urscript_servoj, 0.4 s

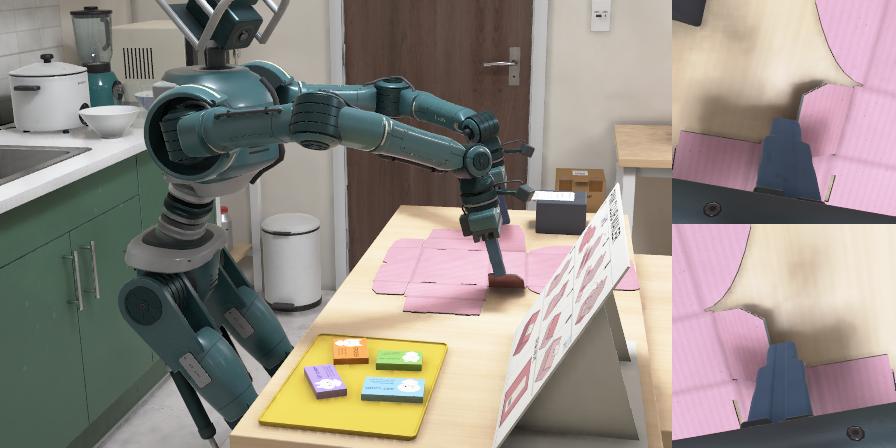R joints 103 27 -122 71 -81 58 -139, 623 -199 58, 27 0 -96, 1 -100 0, 0. L joints 88 26 -95 71 -102 74 -131, 616 151 58, 26 1 -96, 2 -100 -1, 0. Torso joints 347. Base. Camera 700 -1853 609, -22 94 -27, 98 22 -2
servoj([1.7897, 0.4700, -2.1241, 1.2305, -1.4051, 1.0160, -2.4221]) # right
rq_move(255) # right
servoj([1.5366, 0.4506, -1.6580, 1.2396, -1.7735, 1.2904, -2.2889]) # left
rq_move(255) # left
set_torso([0.347])
set_base([0.000, 0.000, 0.0000])

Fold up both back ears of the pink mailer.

servoj([1.7993, 0.4132, -2.0694, 1.2255, -1.3631, 1.0371, -2.3869]) # right
servoj([1.5515, 0.3693, -1.6208, 1.2051, -1.7408, 1.2983, -2.2584]) # left
rq_move(254) # left
set_base([0.000, 0.000, 0.0001])
